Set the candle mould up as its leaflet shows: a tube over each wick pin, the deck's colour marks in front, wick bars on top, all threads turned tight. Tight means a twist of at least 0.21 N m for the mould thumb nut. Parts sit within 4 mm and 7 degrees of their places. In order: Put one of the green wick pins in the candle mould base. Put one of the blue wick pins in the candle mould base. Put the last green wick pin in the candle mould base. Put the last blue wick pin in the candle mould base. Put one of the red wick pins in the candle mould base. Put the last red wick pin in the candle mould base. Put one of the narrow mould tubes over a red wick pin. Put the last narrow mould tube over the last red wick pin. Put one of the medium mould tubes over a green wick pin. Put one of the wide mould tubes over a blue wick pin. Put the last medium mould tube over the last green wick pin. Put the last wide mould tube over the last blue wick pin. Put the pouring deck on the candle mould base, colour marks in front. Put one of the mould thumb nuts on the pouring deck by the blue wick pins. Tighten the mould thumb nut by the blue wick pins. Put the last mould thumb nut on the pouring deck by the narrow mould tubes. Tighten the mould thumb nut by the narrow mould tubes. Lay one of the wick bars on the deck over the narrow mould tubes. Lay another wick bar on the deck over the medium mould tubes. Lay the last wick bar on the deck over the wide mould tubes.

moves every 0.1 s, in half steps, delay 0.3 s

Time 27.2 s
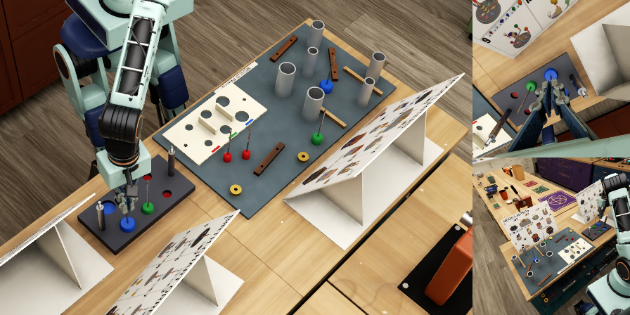C554 R474859473500600500416500446003e485757554

R500496500
R500478500
R500454500
R502434500
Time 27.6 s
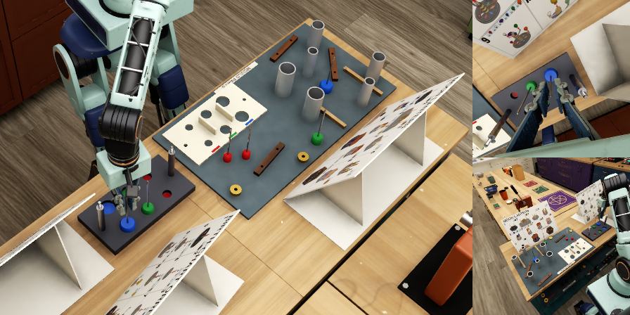C554 R474859473500600500416500446014e485757554

R504424502500500500505
R518438513
R535452523
R559468538
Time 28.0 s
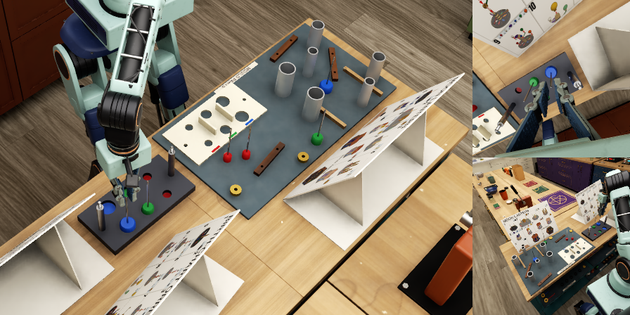C554 R475846473500600499416500446015e484753557

R577480546
R585490550
R587496552
R586500554e537484543
